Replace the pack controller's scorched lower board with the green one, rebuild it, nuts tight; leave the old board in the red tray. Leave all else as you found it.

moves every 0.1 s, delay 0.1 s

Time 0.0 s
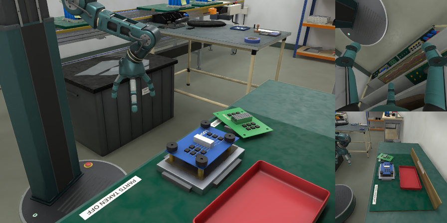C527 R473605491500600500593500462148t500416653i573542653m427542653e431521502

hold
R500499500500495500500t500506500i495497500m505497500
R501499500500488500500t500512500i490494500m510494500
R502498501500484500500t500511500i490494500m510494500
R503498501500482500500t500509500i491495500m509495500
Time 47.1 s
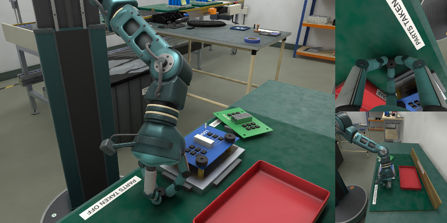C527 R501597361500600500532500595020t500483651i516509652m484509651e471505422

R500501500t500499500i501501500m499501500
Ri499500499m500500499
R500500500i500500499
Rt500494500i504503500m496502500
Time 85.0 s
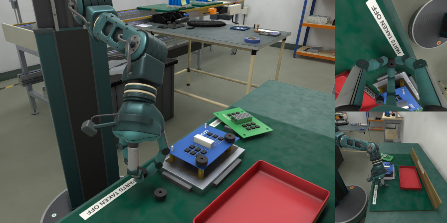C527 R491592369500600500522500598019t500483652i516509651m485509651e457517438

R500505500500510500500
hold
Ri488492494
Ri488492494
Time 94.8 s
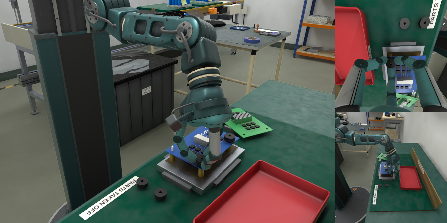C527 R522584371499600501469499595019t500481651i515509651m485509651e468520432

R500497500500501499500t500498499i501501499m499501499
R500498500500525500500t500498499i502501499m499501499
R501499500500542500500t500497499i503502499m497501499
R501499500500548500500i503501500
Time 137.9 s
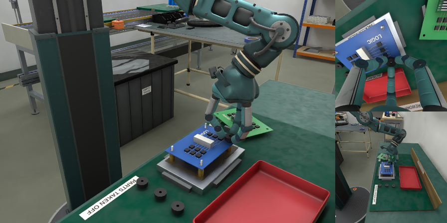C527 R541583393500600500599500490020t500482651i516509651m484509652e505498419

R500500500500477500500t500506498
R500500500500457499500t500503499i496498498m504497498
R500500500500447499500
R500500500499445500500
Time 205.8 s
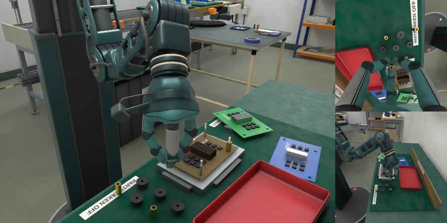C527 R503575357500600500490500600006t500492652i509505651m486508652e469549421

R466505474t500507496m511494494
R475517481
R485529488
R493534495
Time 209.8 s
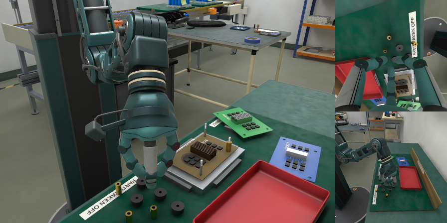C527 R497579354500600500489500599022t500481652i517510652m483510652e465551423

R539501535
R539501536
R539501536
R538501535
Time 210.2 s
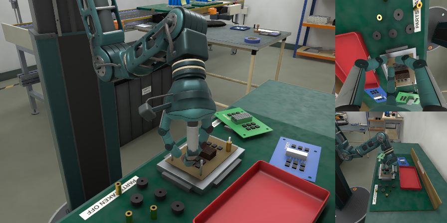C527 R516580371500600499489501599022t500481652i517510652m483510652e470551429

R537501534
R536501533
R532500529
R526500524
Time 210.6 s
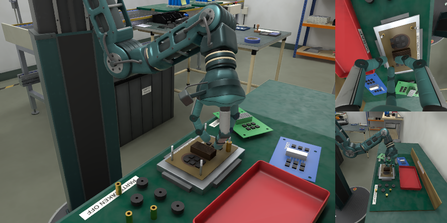C527 R533580386500600499489501599022t500481652i517510652m483510652e477550432

R518500516
R511500510
R506500505
hold
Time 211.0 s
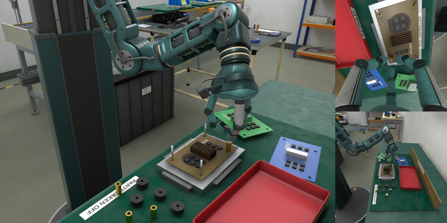C527 R540580392500600500489500599022t500481652i517510652m483510652e482549434

R500500500
R500500500
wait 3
R501505501
R502511502
R502515502
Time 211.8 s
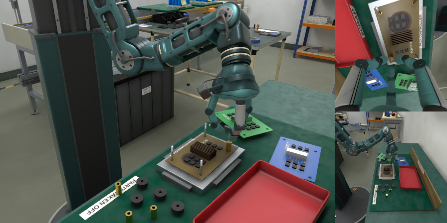C527 R540581393500600500489500599022t500481652i517510652m483510652e482548434

R501517501
R500515500
R499510500t500502500i498499500m502499500
R500506500t500505500i496498500m504498500
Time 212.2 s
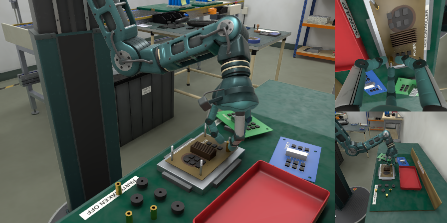C527 R541587393500600500489500599022t500481652i517510652m483510652e481549435

hold
Rt500505500i496498500m504498500
R500500500t500505500i496498500m504498500
Rt500505500i496498500m504498500
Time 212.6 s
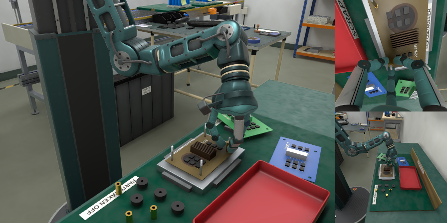C527 R541590393500600500489500599014t500486652i513508652m487508652e480549435

Rt500501500i496498500m504498500
Rt500502499i498499499m502499499
Rt500505497i494497496m506497496
Rt500509496i491495494m510494494
Rt500509496i489494494m511494494
hold
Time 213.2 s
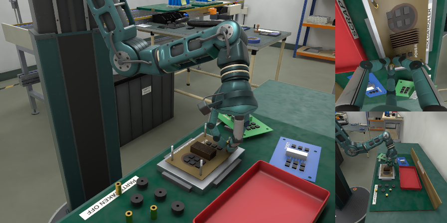C527 R541590393500600500489500599007t500489652i511506652m489506652e480549435

hold
R500491500
R500481500
R500474500
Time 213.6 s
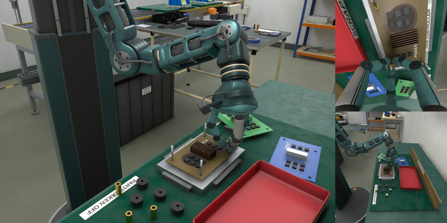C527 R541588393500600500489500599007t500489652i511506652m490506652e480549435

R498472499
R489475493500501500500
R479482486
R468491479
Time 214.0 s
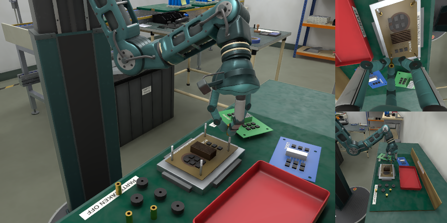C527 R539577392501600500490500599007t500489652i511506652m490506652e482548433

R460497474501501500500
R456500471
R456500471500501501500
R456500471499501501500
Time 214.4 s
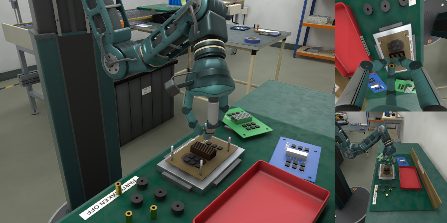C527 R523575381501600501491499600007t500489652i511506652m490506652e474551431

R456500472
R457500471
R456500471500501500500
R456500471
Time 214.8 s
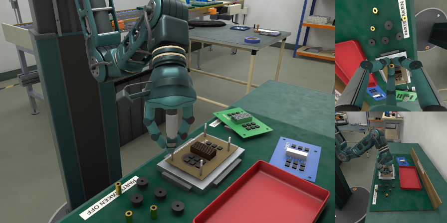C527 R503575369500600500492500600007t500489652i511506652m490506652e466552429

R457501472500501501500
R461502474499501501500
R466505478499501500500
R476517484
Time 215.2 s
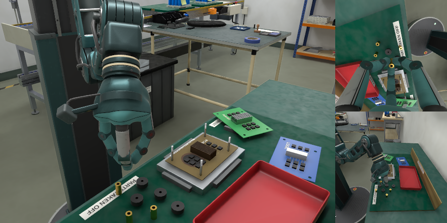C527 R484575357500600501494499600007t500489652i511506652m490506652e461552426

R486529490500501500500
R494534496500501501500
R499532500499501501500
R500525501499501500500
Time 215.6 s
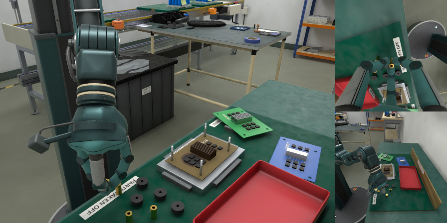C527 R477584352501600501495499600007t500489652i511506652m490506652e457553427

R500516501
R500508500
hold
hold
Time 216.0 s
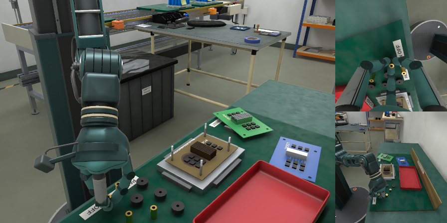C527 R477594352500600500496500600007t500489652i511506652m490506652e457553430

hold
R500503500
R500506500
R500505500500501500500
R500503500t500506497i493495496m507496496
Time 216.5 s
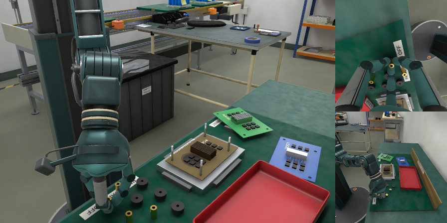C527 R477595352500600500496500600007t500489652i511506652m490506652e456554430

R500502500t500502499i497498499m503498499
R500502500t500499500i501500500m499500500
Rt500499500i501501500m499501500
Rt500498500i502501500m498501500
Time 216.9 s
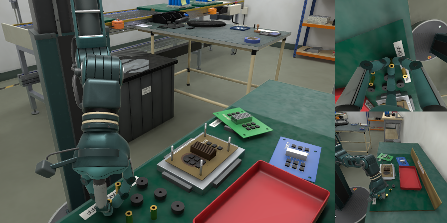C527 R477596352500600500497500600008t500488653i511507653m489506653e456554431

Rt500501500i499500500m501500500
Rt500497500i502501500m498501500
Rt500494500i505503500m495503500
hold
Ri503502500m497502500
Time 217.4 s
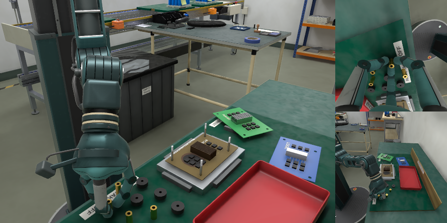C527 R477596352500600500497500600017t500483653i515509652m485508652e456554431

hold
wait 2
R500491500
R500481500t500497500i502501500m498501500
R500474500500501500500t500492500i507504500m493504500
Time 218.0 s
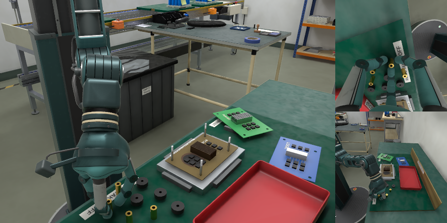C527 R477595352500600500497500600022t500481653i517510652m483510652e457554430

R502471502500502500500t500488500i510506500m490506500
R508473508500503500500t500491500
R517478515501504500500
R527487523501504501500
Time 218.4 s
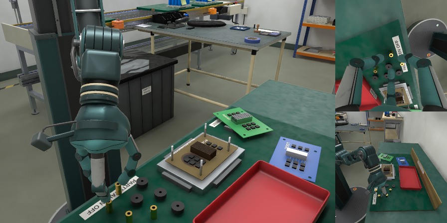C527 R478583353501600500500500600041t500470653i525514652m475514652e458553428

R534495529500503501500
R538500533500503500500
R539501535501504500500
R539500535501504500500
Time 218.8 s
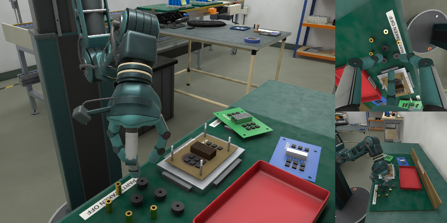C527 R492580365500600499505501600045t500469653i527516652m473515652e461553432

R539500534500503499500
R539500534500503499500
R537500533501503500500
R532500528501504500500
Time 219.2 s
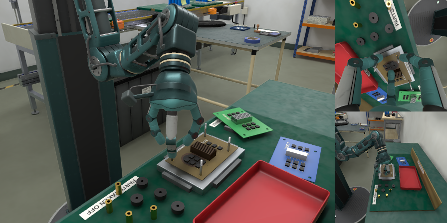C527 R510580380500600499510501599045t500469653i527516652m473515652e466553435

R526500523501504500500
R519500516501503500500
R512500510501503499500
R506500505
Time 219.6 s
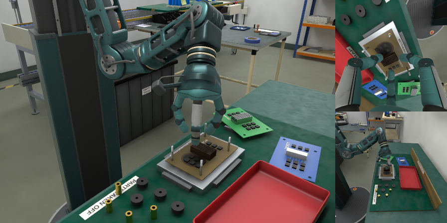C527 R522580391500600500516500599045t500469653i527516652m473515652e473552436

hold
R500500500500500500500
hold
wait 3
R500506500
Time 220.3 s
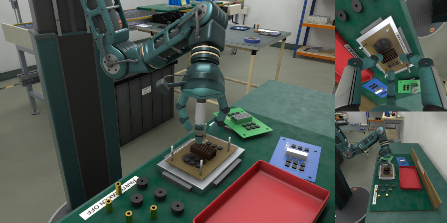C527 R523580392500600500518500598045t500469653i527516652m473515652e473552436

R500513500
R499518501
R500519500
R500516500
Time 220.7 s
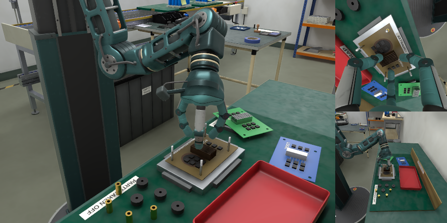C527 R523585392500600500518500598045t500469653i527516652m473515652e472552437

R499512500t500503500i498499500m502499500
R500507500t500509500i493496500m507496500
Rt500512500i490494500m510494500
R500500500t500512500i489494500m510494500
